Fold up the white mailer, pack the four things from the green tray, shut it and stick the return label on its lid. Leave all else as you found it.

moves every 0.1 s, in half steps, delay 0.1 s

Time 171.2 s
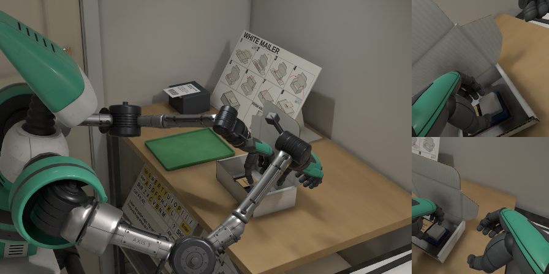C529 R558713581478591535585500553047t515514624i521577625m504577625r487578622l472579609e494717507 L539734618504600497411502454039t515480624i521426625m504425625r487428622l472425609e440711653

R487416533492510467500t500504500l500497500 L441468585464490482500t500496500i500505500m500505500l500504500e435528574
R491428552492510467500t500501500m501500500 L439476597462488480500t500497500i500505500m500505500r500502500e423530572
R495438566491510469500t500506499i500496499m500498500 L441478597462488478500i500501500m501500500e417532561
R499452575491510471500t500501500i500499500m500500501 L444478599460488476500t500493499i500504499m500501500e415532551
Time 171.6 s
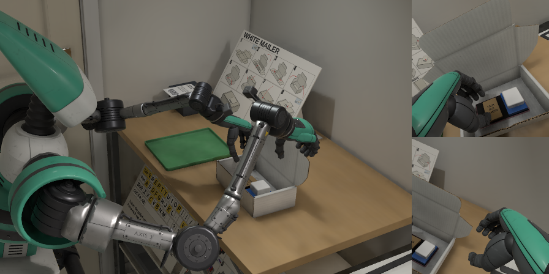C529 R557697588501595532587483547042t515518624i521574625m504575625r488575622l472577609e496711511 L529727632517596477415503448031t515476624i521431625m504430625r487431621l472429610e426717667

R500462581492508475500t500507499i500496500m500498500 L448478600457488475500t500499500i500501500e414530541
R497472588492508477500t500499500i500502500m500500501 L456482603457486471500t500496499i500503499m500502499e416530528
R495478590492508479500i500502500m500500499 L465482603454482467500t500502500i500499500m500502500e422528517
R491488593493506483500m500501500 L479486603451482462500e436530505
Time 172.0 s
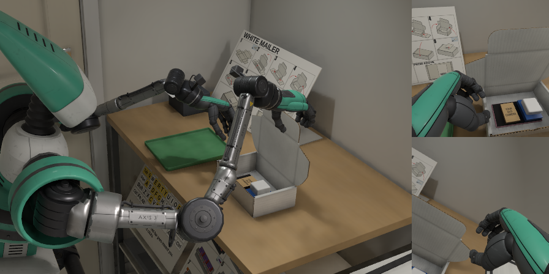C529 R558688604521595524585470543035t515523624i521571625m504574625r488574622l472576609e497703524 L519721653538579452420502439025t515473624i521433625m504431625r487431621l472429610e404724677

R487496593493506485500 L498488598453482459500
R483506592496504488500 L532492580457484461500
R482512588496502490500 L560494557462490466500
R486512571499502492500 L564496532474496476500
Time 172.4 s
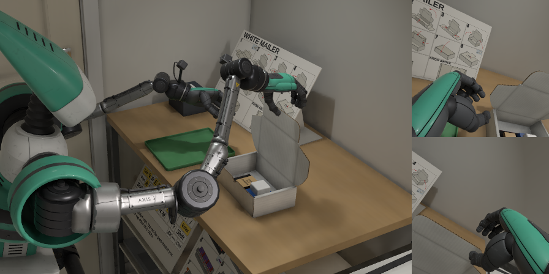C529 R557686624532593518583463541039t515520624i521574625m504575625r488574622l472576609e494697539 L521716672564544437429501429026t515474624i521432625m504432625r487431621l472429610e393731677

R488510551 L553496511485498484500
R490506526500500498500 L528498499492498491500
L508500497
hold
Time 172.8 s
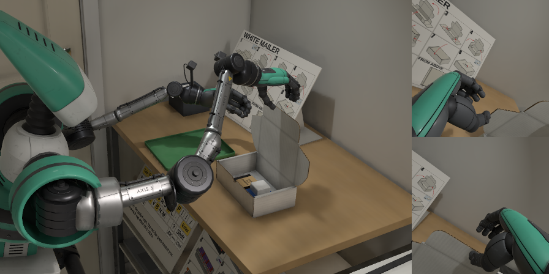C529 R555688636536592517582460541039t515520624i521574625m504575625r488574622l472576609e491694548 L532714676569526433431500428026t515474624i521432625m504432625r487431621l472429610e402734672

hold
hold
hold
R498502502 L498502500
